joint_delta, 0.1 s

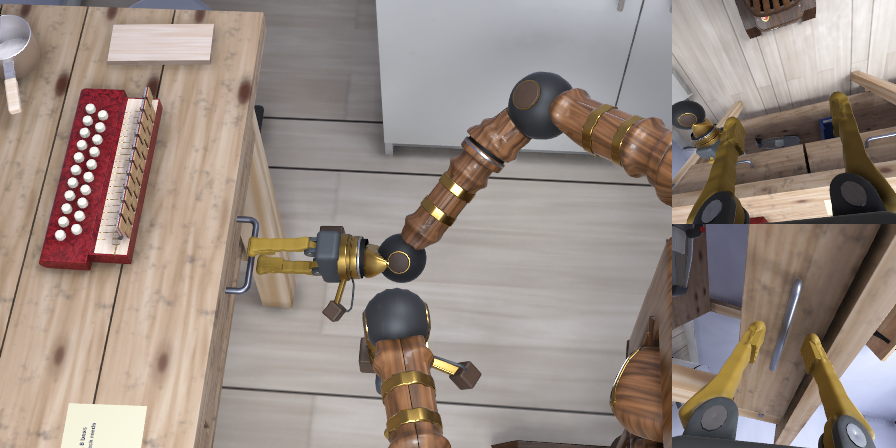R joints 64 44 78 84 -40 52 37, 657 -275 49, 100 0 -9, 9 0 100, 45. L joints 114 8 74 91 113 78 -102, 430 -25 211, 0 0 -100, 0 100 0, 100. Torso joints 329. Camera 370 451 1537, 11 -46 -88, -99 -10 -7

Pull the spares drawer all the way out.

R506482501462503479511500
